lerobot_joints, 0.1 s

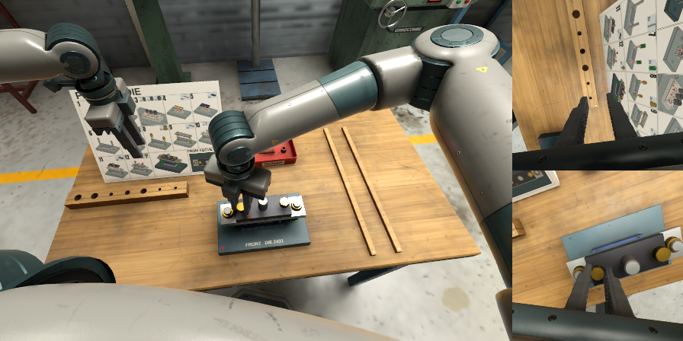R joints 90 -1 -104 118 -97 78 -52, 367 105 142, 0 0 -100, -14 -99 0, 22. L joints 108 74 -114 127 89 -81 -19, 449 401 208, 0 0 -100, 95 31 0, 34. Torso joints 854. Base. Head 12 56. Camera 126 18 687, 54 11 -83, 20 -98 0
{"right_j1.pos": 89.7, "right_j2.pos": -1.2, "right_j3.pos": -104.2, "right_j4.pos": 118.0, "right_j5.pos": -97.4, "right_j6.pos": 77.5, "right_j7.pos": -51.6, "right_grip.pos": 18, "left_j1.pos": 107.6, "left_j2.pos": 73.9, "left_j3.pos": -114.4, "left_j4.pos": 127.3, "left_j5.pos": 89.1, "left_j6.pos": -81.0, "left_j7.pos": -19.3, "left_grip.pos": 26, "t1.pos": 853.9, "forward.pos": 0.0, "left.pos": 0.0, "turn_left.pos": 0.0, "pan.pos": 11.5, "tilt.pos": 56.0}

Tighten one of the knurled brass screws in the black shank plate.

{"right_j1.pos": 87.8, "right_j2.pos": -0.8, "right_j3.pos": -102.5, "right_j4.pos": 118.1, "right_j5.pos": -98.3, "right_j6.pos": 80.1, "right_j7.pos": -14.8, "right_grip.pos": 0, "left_j1.pos": 107.6, "left_j2.pos": 73.9, "left_j3.pos": -114.4, "left_j4.pos": 127.4, "left_j5.pos": 89.0, "left_j6.pos": -81.0, "left_j7.pos": -19.3, "left_grip.pos": 26, "t1.pos": 854.0, "forward.pos": -0.1, "left.pos": 0.0, "turn_left.pos": 0.0, "pan.pos": 11.5, "tilt.pos": 56.0}
